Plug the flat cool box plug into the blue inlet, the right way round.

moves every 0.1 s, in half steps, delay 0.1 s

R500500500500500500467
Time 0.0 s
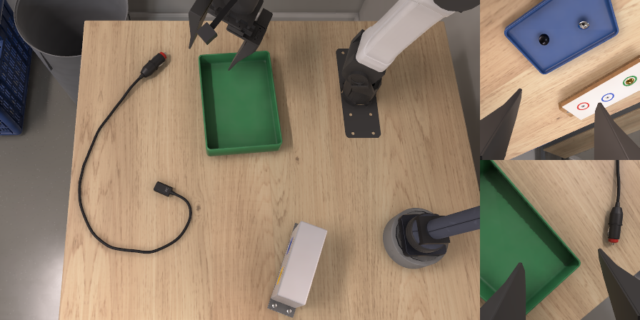C570 R495687363465592484410472534075 L501688210462592502434475430075

R499504496505492503500
R496510491511482506500
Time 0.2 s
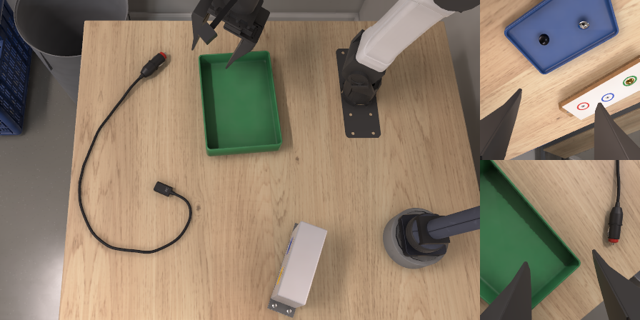C570 R495687363465592484410472534043 L501688210462592502434475430075

R493510483523464512500
R487508474535446522500
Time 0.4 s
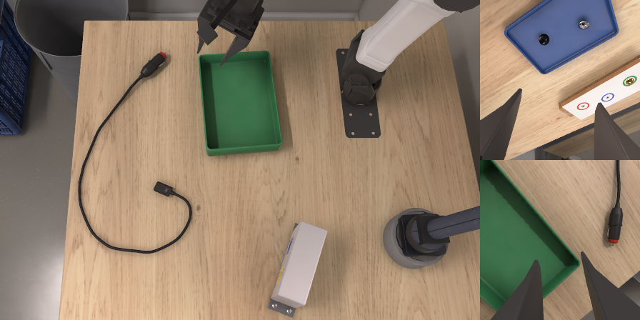C570 R494687362464592484409470530042 L501688210462592502434475430075

R485506466546426530500
R485504464556412538500
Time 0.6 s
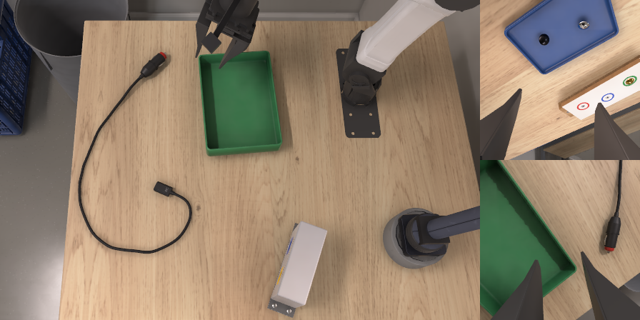C570 R493687359462592486408465516042 L501688210462592502434475430075

R483502465563402543500
R481498465570396548500
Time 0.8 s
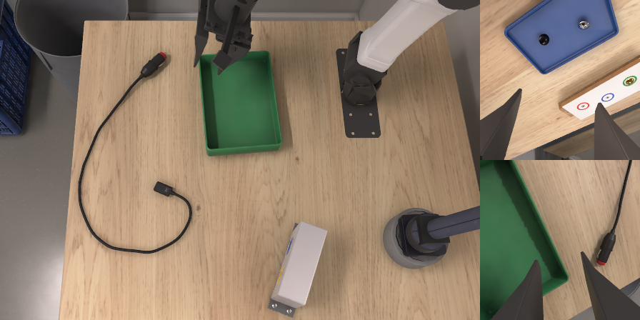C570 R493688355458590488410457493042 L501688210462592502434475430075

R477496466572392547500
R477498466576392547500
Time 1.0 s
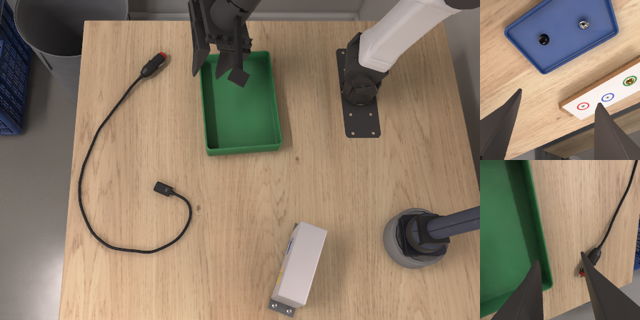C570 R492687352452587489419451466042 L501688210462592502434475430075

R476500468578392544500
R478504468580392544500
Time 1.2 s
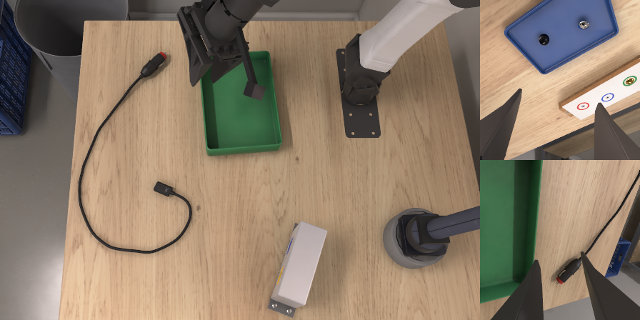C570 R491687348446584490435451441042 L501688210462592502434475430075

R478510468581392540500
R476514468582392537500
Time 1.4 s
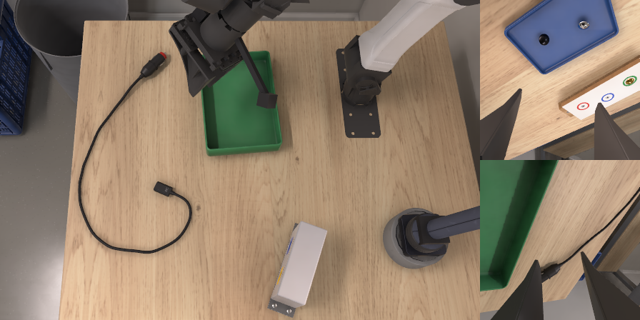C570 R490688345442581489456458421042 L501688210462592502434475430075

R471514465584392535500
R464512462586394533500
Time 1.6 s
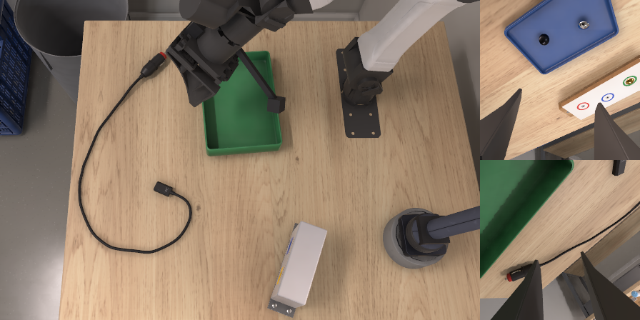C570 R489688341438578488480469407042 L501688210462592502434475430075

R461510456587394530500
R461504454589396530500
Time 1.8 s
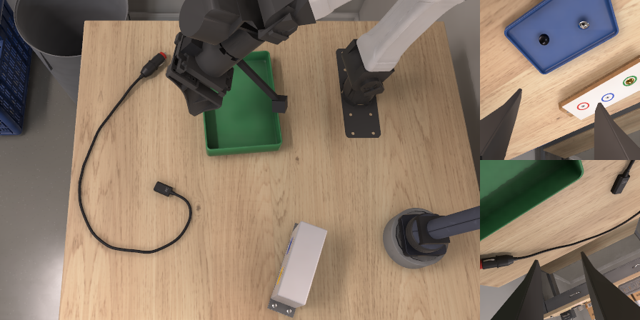C570 R487689337437576486504486401042 L501688210462592502434475430075

R460494453589396530500
R456486451589396532500
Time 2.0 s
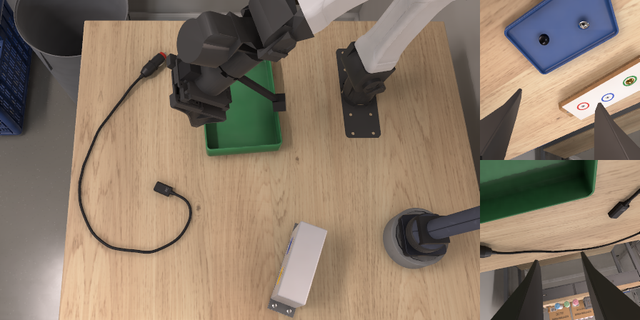C570 R487691334438577485528504404042 L501688210462592502434475430075

R454484450591396528500
R459490453592396523500
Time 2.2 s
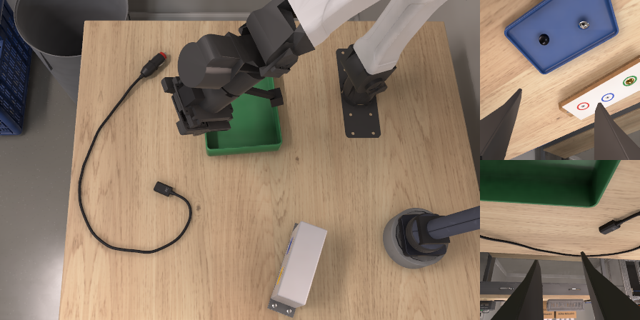C570 R485691329437576484549522416042 L501688210462592502434475430075

R465498456597396516500
R470504459598398512500
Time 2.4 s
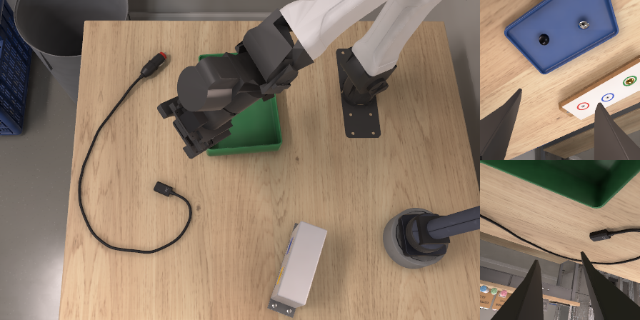C570 R484692326438577484565539435042 L501688210462592502434475430075

R472506460600398510500
R473508462601398505500
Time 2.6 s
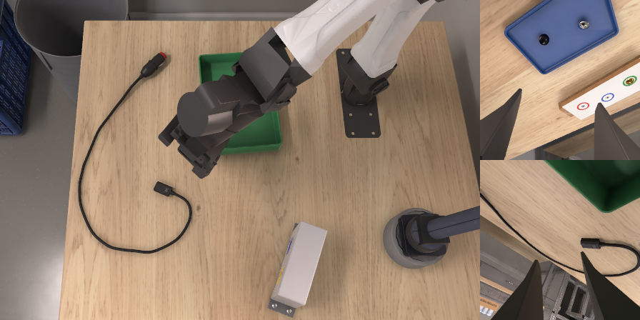C570 R482693322440578486576551460042 L501688210462592502434475430075

R475512464604400501500
R477512466604400499500
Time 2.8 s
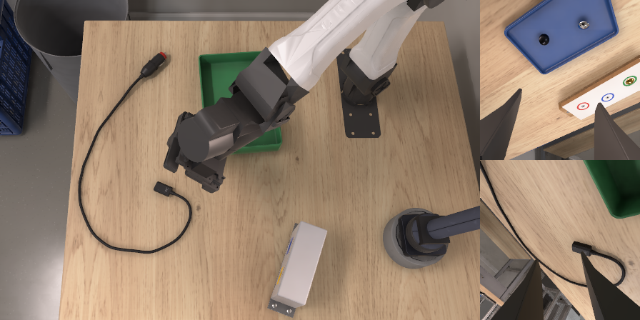C570 R481695319442581489581557488042 L501688210462592502434475430075

R477514466605400496500
R480514469604400492500
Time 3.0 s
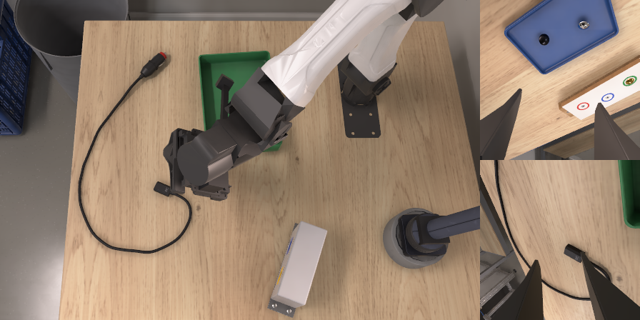C570 R480696315444583494581556518042 L501688210462592502434475430075

R481516473606400488500
R481516473605400486500
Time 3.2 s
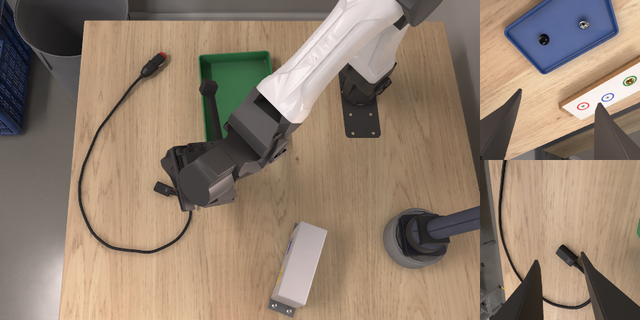C570 R479698313446584500575548545042 L501688210462592502434475430075

R481516477601406483500
R486518480590416483500
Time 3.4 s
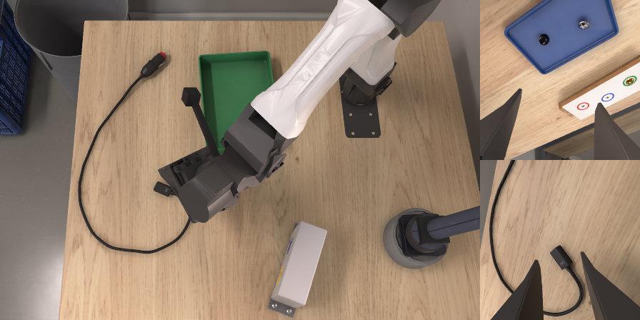C570 R478700311448585507565533569042 L501688210462592502434475430075

R489518486576430484500
R492514491563446486500
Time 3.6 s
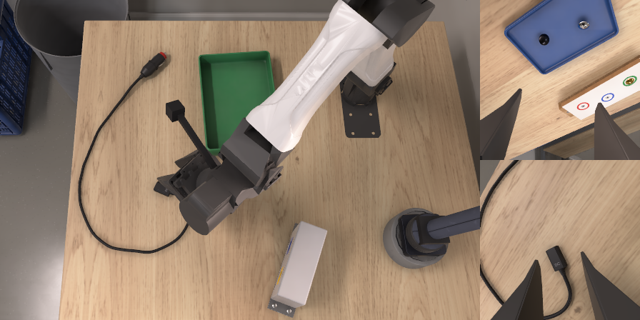C570 R478702310450585515550514585042 L501688210462592502434475430075

R493510495547460489500
hold
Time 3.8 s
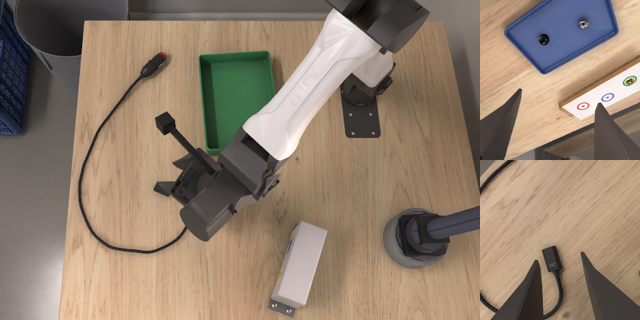C570 R478703310451585518544506589042 L501688210462592502434475430075

hold
hold
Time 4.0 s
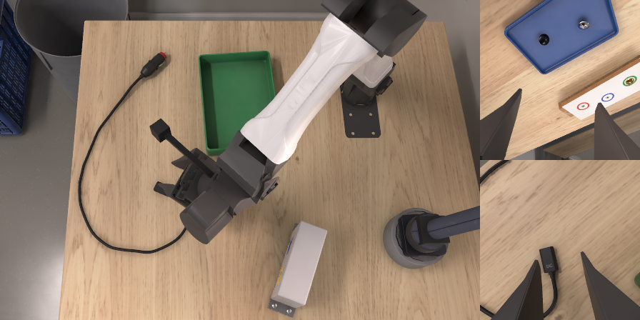C570 R478703310452585521540501592042 L501688210462592502434475430075

R484504470503490506500
R476516450496490511500
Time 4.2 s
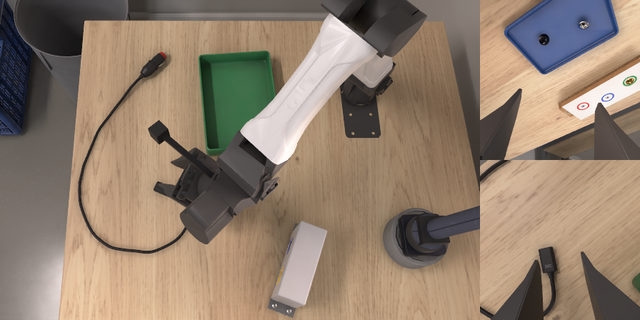C570 R477703310452585521539500592042 L501688210462592502434475430075

R482540450498490509500
R492560459501490504500
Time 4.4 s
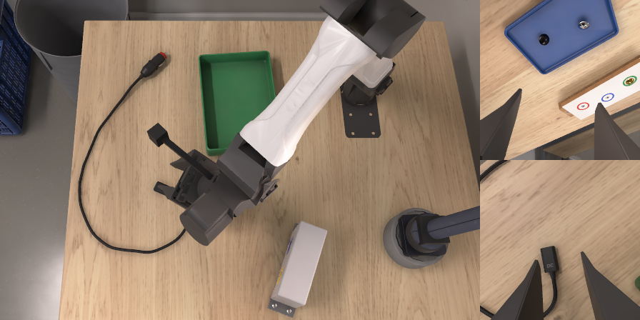C570 R477705308450585520538501593042 L501688210462592502434475430075

R500562478504494499500
R505554495506496497500
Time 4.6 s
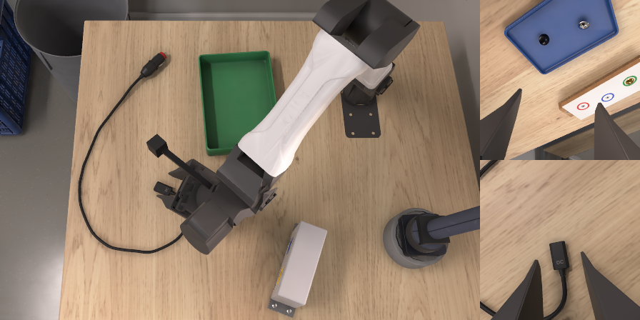C570 R476709305450585518536501593042 L501688210462592502434475430075

R507542505
hold
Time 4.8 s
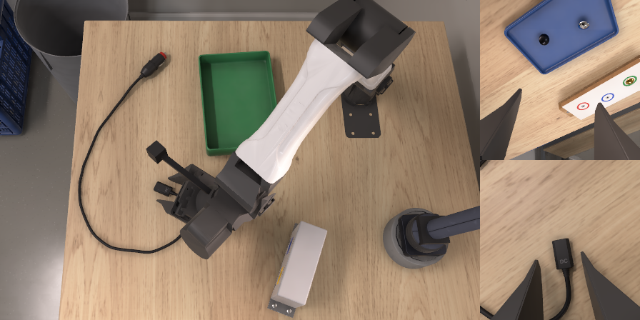C570 R477711305450585519536501593042 L501688210462592502434475430075

R505524505506498499500
hold
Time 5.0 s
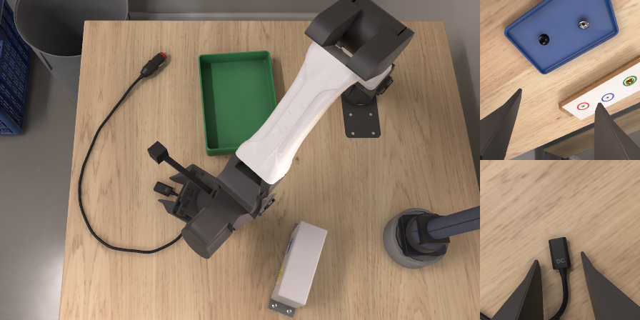C570 R477711305450585519536500593042 L501688210462592502434475430075

hold
R505520503506498499460
R505518503506498499460
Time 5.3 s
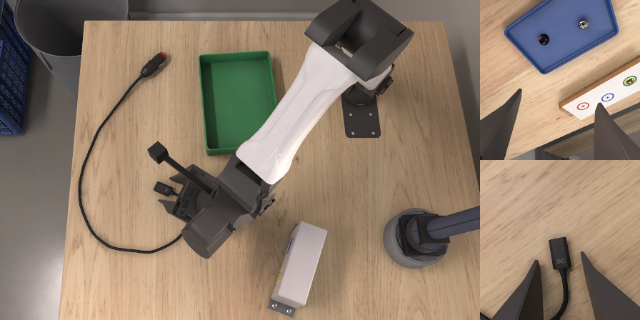C570 R477712305450585519536500593041 L501688210462592502434475430075

R505518503506498499469
hold
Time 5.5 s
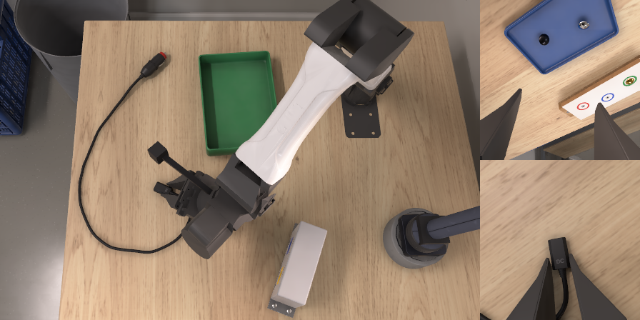C570 R477712305450585519536500593017 L501688210462592502434475430075

hold
hold
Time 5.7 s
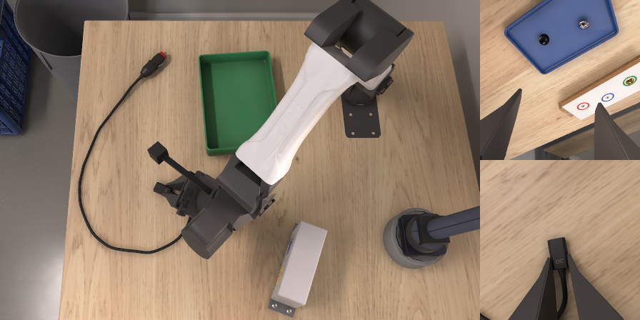C570 R477711305450585519536501593017 L501688210462592502434475430075

R507488495493500503500
R512460486479502508500
R520444478459512512500
R529434472437526514500
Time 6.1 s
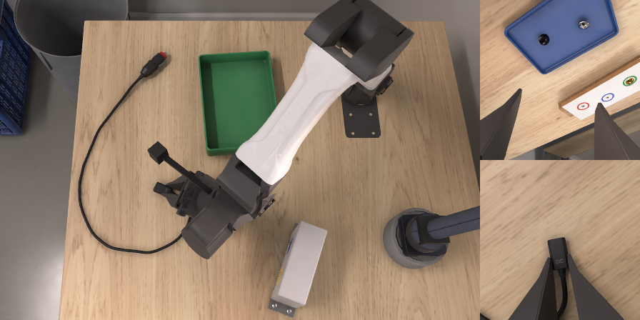C570 R477711305450584518536502593017 L501688210462592502434475430075

R534432463413540514500
R537446460398554509500
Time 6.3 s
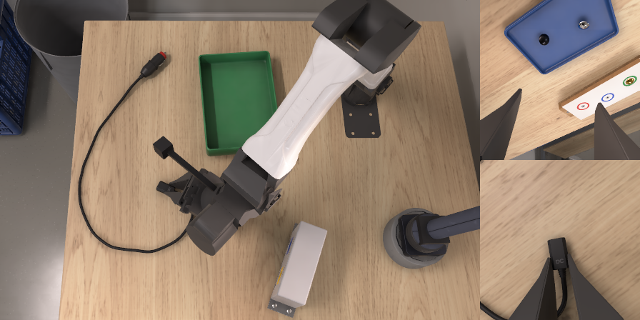C570 R479706304448584511540513591017 L501688210462592502434475430075

R540466466388564501500
R541478468384570489500
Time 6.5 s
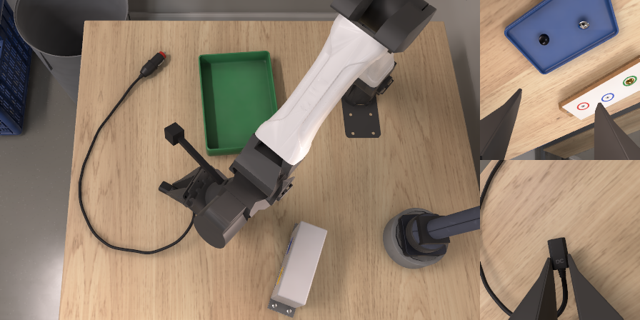C570 R481702303445584500548532582017 L501688210462592502434475430075

R544484465380574480500
R545484459379576472500
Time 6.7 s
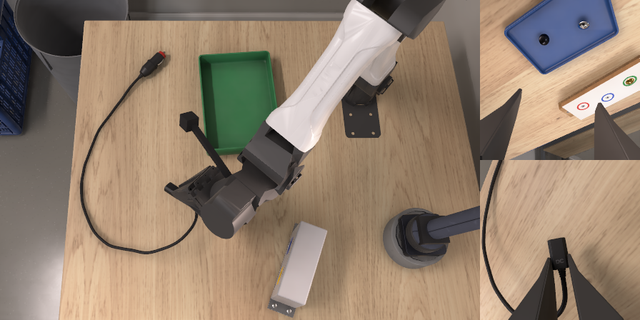C570 R484701302445583489559548565017 L501688210462592502434475430075

R550484454381578463500
R555484455388578454500
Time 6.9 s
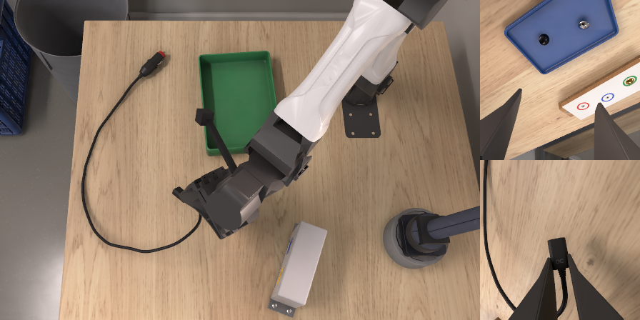C570 R487700300447581477570558542017 L501688210462592502434475430075

R559484454395580442500
R562484454403580431500
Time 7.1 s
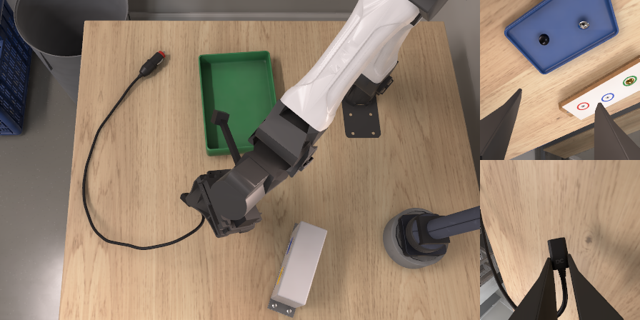C570 R489699297449579466580558516017 L501688210462592502434475430075

R567490457416582420500
R568496459428584410500
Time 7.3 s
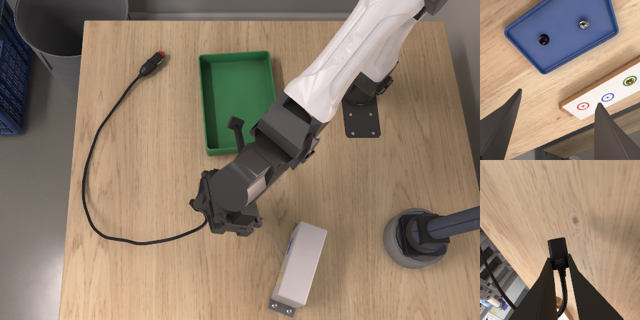C570 R493699295454578458588547491017 L501688210462592502434475430075

R568500461443586401500
R566502461456588394500
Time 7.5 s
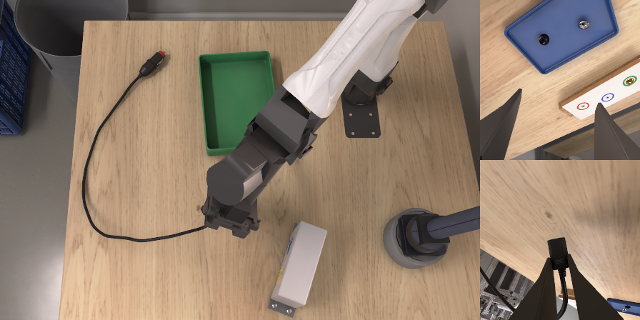C570 R498699292462579452591522465017 L501688210462592502434475430075

R567514467471588388500
R573526476484588381500
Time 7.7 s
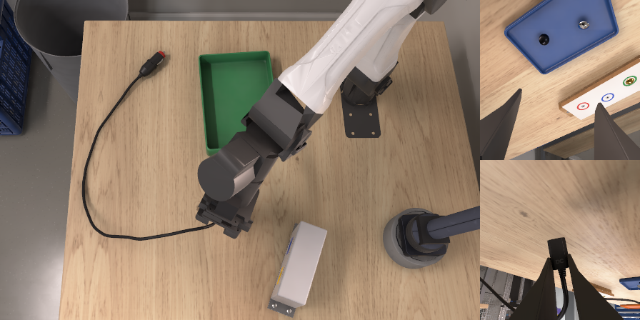C570 R499698289467580450588505452017 L501688210462592502434475430075

R577526486495588377500
R573516490505588377500
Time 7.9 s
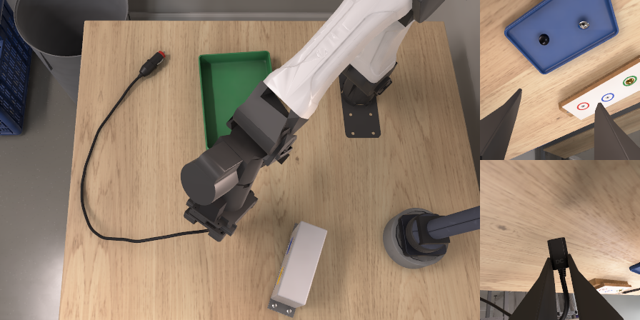C570 R503700288479584451577483438017 L501688210462592502434475430075

R569506489512588380500
R565500490520588382500
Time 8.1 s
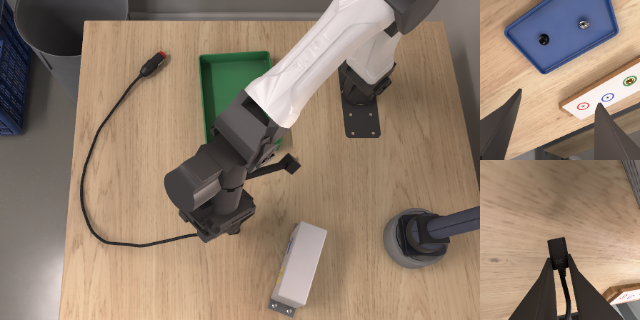C570 R506702287492588453558466426017 L501688210462592502434475430075

R564498492529588383500
R564498492537586383500
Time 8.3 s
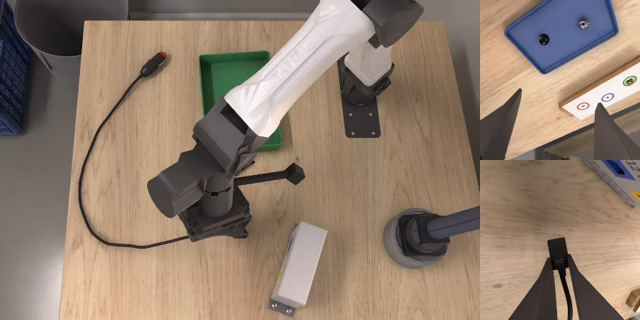C570 R509703285505590456535458416017 L501688210462592502434475430075

R560498493543584384500
R558496493550582387500
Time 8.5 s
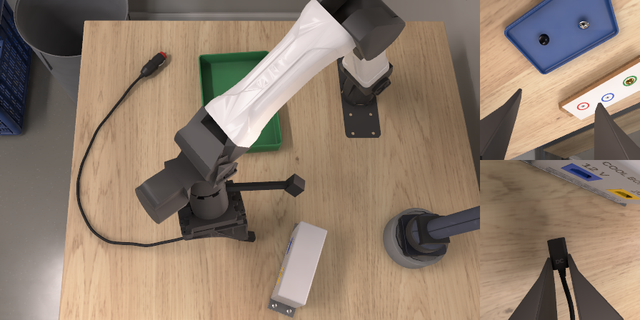C570 R512703285519590460510458410017 L501688210462592502434475430075

R552494494550574397500
R548492493548564410500
